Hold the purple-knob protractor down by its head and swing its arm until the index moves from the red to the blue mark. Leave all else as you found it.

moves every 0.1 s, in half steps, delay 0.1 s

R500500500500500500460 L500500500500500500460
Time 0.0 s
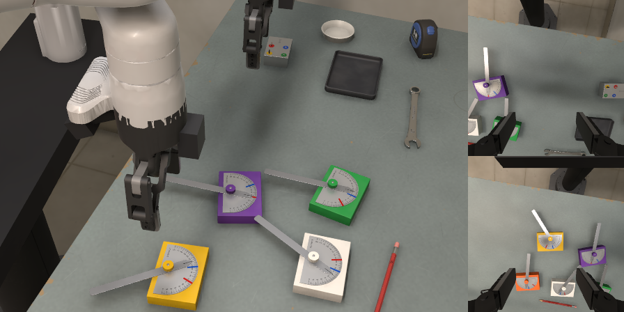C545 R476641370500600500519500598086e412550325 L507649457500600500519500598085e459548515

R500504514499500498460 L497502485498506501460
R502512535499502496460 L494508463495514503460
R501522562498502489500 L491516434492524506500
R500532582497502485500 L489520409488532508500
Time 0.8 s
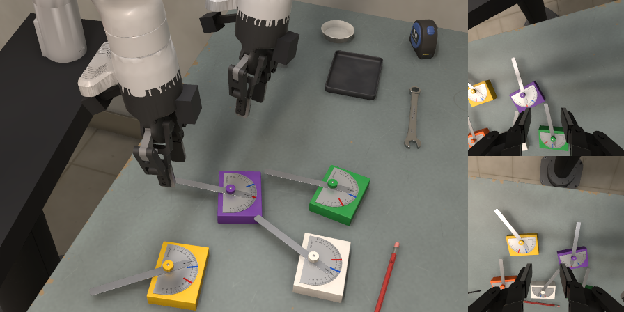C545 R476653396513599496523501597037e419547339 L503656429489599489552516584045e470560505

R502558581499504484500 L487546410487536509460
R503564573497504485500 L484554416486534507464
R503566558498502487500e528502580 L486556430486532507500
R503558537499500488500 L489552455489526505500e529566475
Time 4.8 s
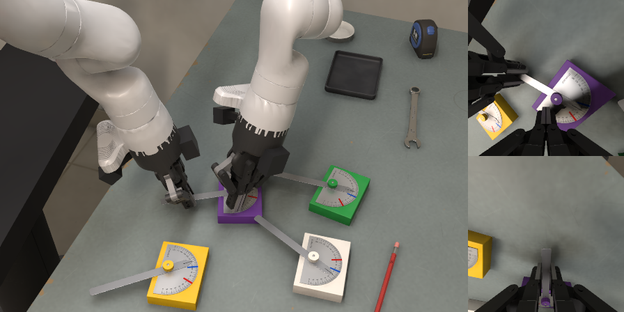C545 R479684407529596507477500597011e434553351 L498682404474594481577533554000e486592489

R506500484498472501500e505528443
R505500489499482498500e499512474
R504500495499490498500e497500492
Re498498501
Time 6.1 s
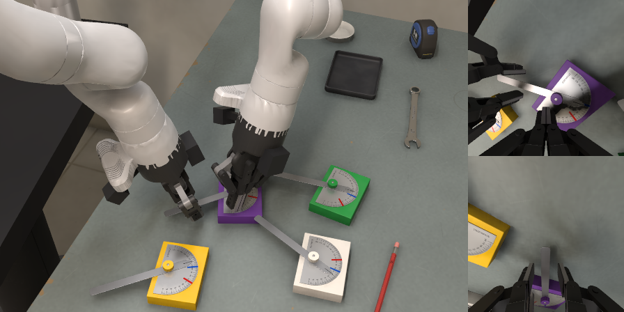C545 R480684404527596512458500591036e434558338 L498682404474595481577533554000e486592489

hold
R497482499500500500540 L501492502501500502540
R493458497500500500540 L505470504501500502540
R487434495500500500540 L513438505500500500540
R479424490501500502540 L522418507499500498540e495488503
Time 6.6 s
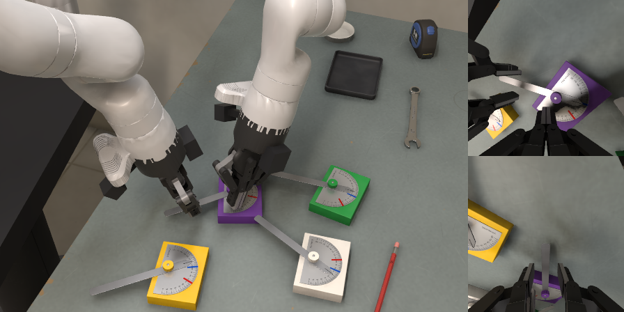C545 R479679404527595512458500591036e431556337 L498679404473594481577533555000e486592489

R472420490500500500540 L528418513500500500540e504504502
R469426490498500501540 L535428515503500501540e507520493
R473444492499500503532 L528444513500500500540e507528488
R480464492 L519464507501500502540e505526487
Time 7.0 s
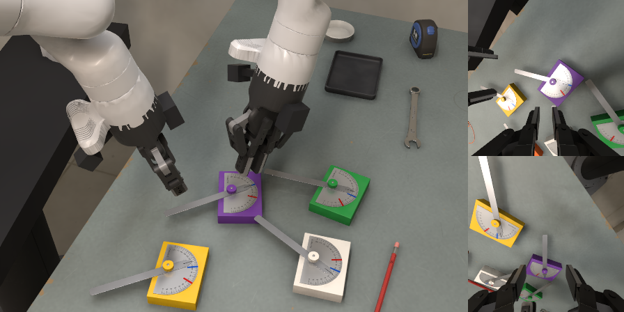C545 R473662402527595512458500591067e416548333 L505661406474595481577532554027e486591489

R489482495 L511488505503500501540e502520489
L502500503503500501530
R500500500 L500502500500500500500
hold
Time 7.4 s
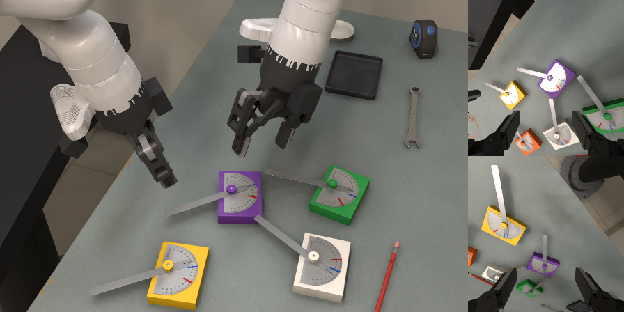C545 R471657401527596512459500591085e411546331 L507656408473595481577532555083e486595487

hold
hold
hold
hold
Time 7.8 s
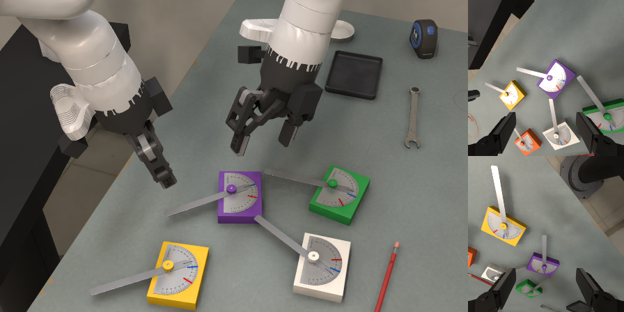C545 R471657401526596512458500591085e411546331 L507656408474595481577532555085e487595488

hold
hold
hold
hold
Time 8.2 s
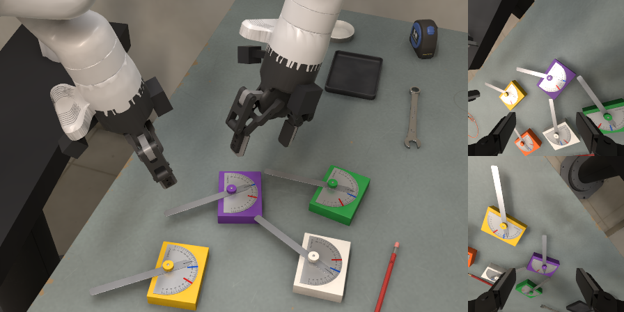C545 R471657401526596512459500591085e411546331 L507656408474595481577532555085e487595488

hold
hold
hold
hold
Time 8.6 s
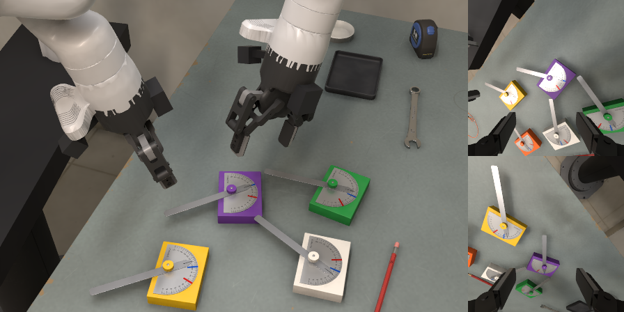C545 R471657401526596512459500591085e411546331 L507656408474595481577532555085e487595488

done
